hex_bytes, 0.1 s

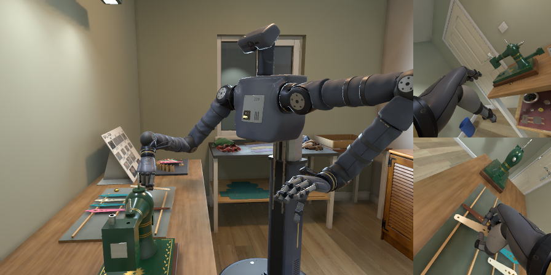R -233 383 1052, -1 100 1, 13 1 -99, 9, tips 17 29 106, 18 62 108, 7 43 70, -9 40 63, -21 40 56. L 222 307 685, -60 70 -39, 58 72 39, 96, tips 15 12 123, 21 -106 124, 4 -106 125, -13 -107 122, -28 -104 102. Base. Camera 459, 0 16 99, 100 1 0

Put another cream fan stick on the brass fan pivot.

8256CD8068017FF7D6ED9800800800800800800800800800800800800800800800800800800800800800000800800800800800800800800800800800800800800800800800800
